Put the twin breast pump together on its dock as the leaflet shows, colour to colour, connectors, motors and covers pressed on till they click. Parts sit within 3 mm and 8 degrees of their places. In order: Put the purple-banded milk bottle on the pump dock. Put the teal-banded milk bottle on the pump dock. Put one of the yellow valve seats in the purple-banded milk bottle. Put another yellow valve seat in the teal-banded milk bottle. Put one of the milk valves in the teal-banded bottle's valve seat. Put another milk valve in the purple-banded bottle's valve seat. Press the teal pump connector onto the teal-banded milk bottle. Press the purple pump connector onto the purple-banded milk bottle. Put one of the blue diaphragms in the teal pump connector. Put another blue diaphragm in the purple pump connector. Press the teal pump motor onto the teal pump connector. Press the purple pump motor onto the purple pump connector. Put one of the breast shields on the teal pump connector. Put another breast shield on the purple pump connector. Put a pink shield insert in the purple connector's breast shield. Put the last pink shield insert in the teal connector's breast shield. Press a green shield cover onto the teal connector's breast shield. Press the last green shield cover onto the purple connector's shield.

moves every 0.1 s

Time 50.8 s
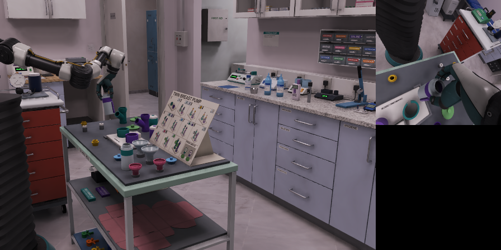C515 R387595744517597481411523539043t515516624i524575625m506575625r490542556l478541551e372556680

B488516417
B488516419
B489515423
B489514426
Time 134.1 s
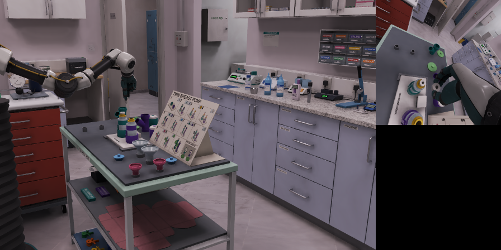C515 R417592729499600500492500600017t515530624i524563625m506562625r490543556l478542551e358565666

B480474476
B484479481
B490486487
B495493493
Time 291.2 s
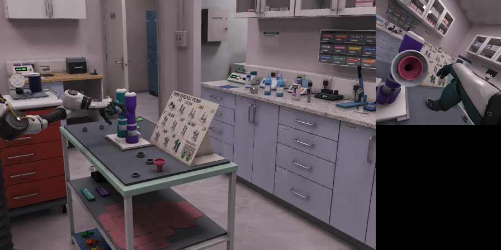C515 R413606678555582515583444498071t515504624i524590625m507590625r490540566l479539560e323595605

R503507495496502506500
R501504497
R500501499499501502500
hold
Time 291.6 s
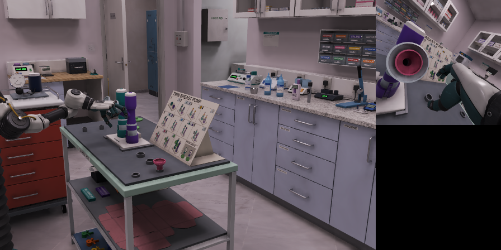C515 R414609677550586511586449499071t515504624i524590625m507590625r490540566l479539560e324595606

hold
B500499499
B503492494
B509479484
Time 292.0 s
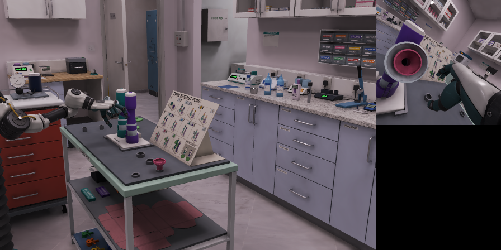C515 R415609676550586510586449498071t515504624i524590625m507590625r490540566l479539560e325595605

B515464473
B519452465
B520447462
B520448463
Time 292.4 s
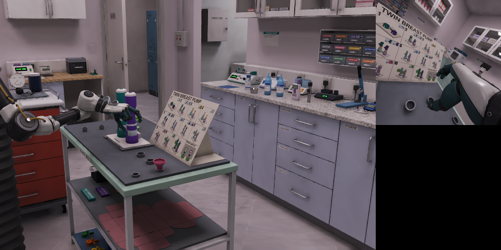C515 R437609656551586506586450490071t515504624i524590625m507590625r490540566l479539560e340595594

B517456468
B512469476
B506484487
hold
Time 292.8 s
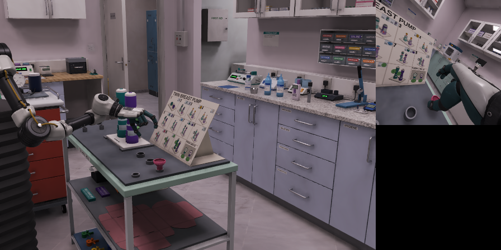C515 R453610639551586502585450484071t515504624i524590625m507590625r490540566l479539560e351595585

hold
hold
hold
hold
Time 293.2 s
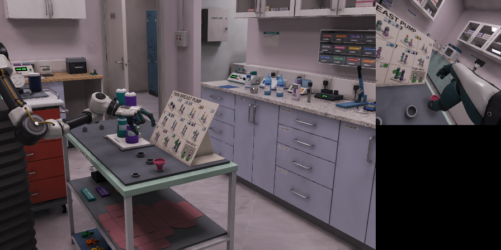C515 R450608640552586502585449484071t515504624i524590625m507590625r490540566l479539560e351595585

hold
hold
hold
R504503496499501504500
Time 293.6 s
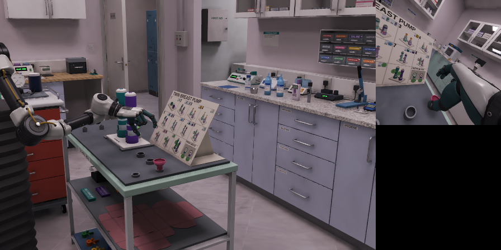C515 R451609640551586502585450484071t515504624i524590625m507590625r490540566l479539560e351595585

R513510491498502508500
R519516486497503511500
R520518484497503512500
R520519481498504515500
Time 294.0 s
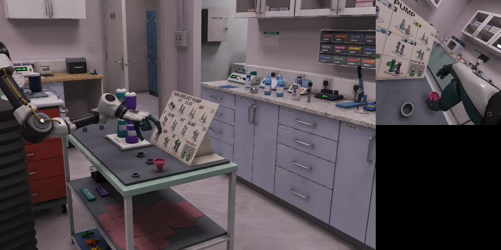C515 R457616635539592498590461482071t515504624i524590625m507590625r490540566l479539560e356592587

R520519479499504516500
R517518480500503516500
R514516481500503515500
R510513484501503513500
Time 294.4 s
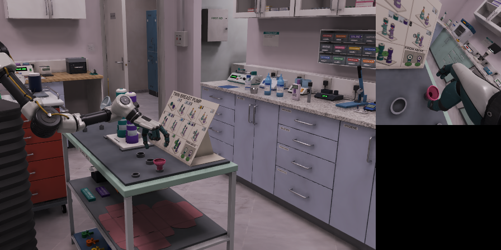C515 R464624626517598496596482478071t515504624i524590625m507590625r490540566l479539560e363588590

R507512486502502512500
R505510488503501510500
R504509490502501508500
R502510494502501505500
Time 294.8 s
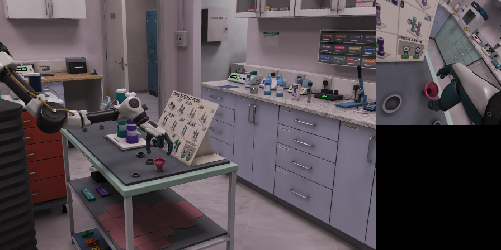C515 R467629621503600499597497476071t515504624i524590625m507590625r490540566l479539560e367584593

R500509498
R498505499
R498501500500500500500
hold
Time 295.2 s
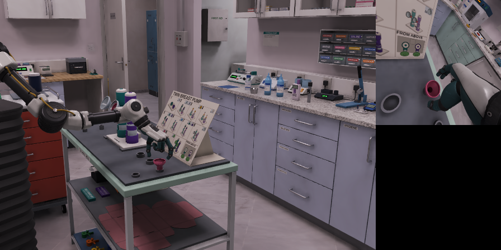C515 R467632620500600500597500475071t515504624i524590625m507590625r490540566l479539560e367585594

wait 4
R499497500
hold
hold
R499506499t500506500i500495500m500495500
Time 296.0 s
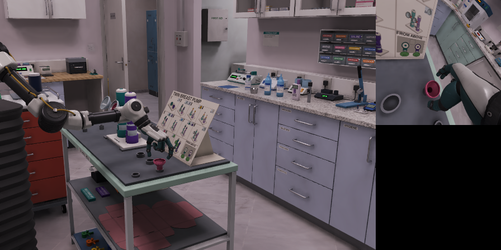C515 R467632620500600500597500475071t515504624i524590625m507590625r490540566l479539560e368584594

R500513499
R499513499i500495500m500495500
Rt500505500i500495500m500495500
R499500500t500505500i500495500m500495500
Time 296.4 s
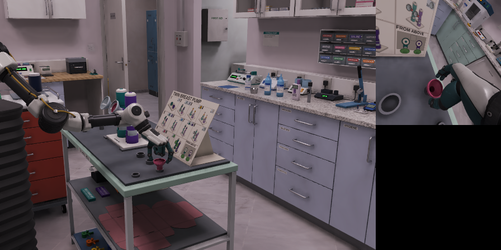C515 R467637620500600500597500475057t515511624i524583625m506583625r490540566l479539560e367586596

Ri500495500m500495500
R498499500t500504500i500495500m500495500
Rt500504500i500495500m500495500
Rt500504500i500495500m500495500
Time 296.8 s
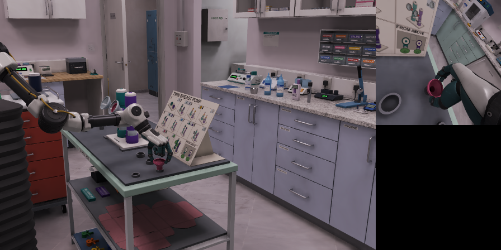C515 R467637620500600500597500475047t515514624i524577626m506577625r490540566l479539560e367586596

Rt500499500i500499500m499500500
Rt500505500i500499500m500499500r500500499l500500499
R499492500t500510499i500497499m500497499r500500497l500500497
R499481500t501513498i499495499m500495498
R498469499499500499500r500500497
